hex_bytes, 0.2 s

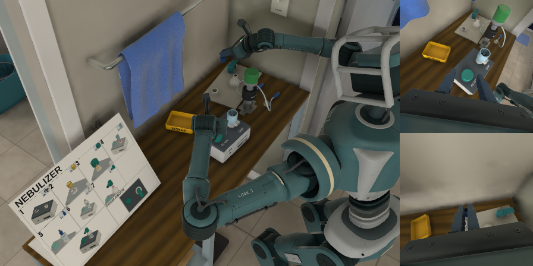R 101 1002 1354, -67 61 42, 53 0 85, 7. L 50 1022 981, 14 70 70, 98 0 -19, 48. Base. Camera 1196, 0 74 68, 100 -1 0

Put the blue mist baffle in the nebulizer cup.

83264A6808218057D4F49800800800800800800912800800800
